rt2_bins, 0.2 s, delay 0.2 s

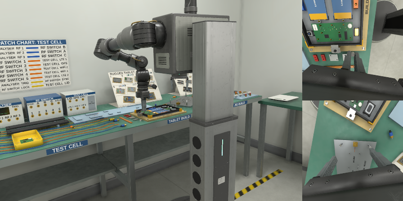R 492 -258 142, 0 0 -100, 72 69 0, 100. L 349 128 71, 0 0 -100, -98 20 0, 11. Base. Camera -915 798 434, 85 -49 -21, -50 -86 -4

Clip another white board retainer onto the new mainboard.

0 128 128 128 128 128 128 23 128 124 120 128 128 128 255 128 128 128
